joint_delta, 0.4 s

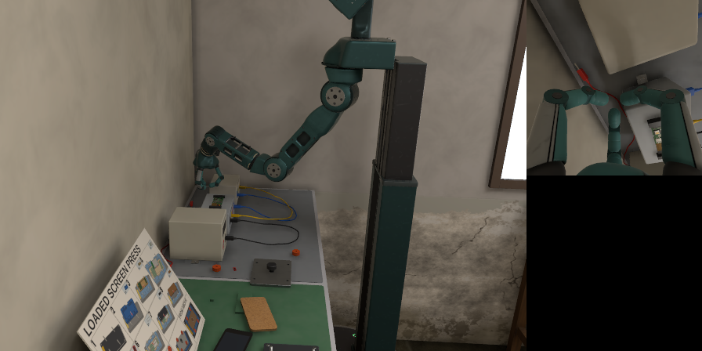R joints 20 30 85 -21 -77 -154, 554 -223 94, 1 -6 -100, -65 76 -5, 20, tips 0 -18 136, 16 9 137, -16 9 137. Torso joints 668. Base. Camera 233 1624 791, 5 -94 -33, -100 -6 3

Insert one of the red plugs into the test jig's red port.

R486522350474616566501t500500500i500500500m499501499 B500500500
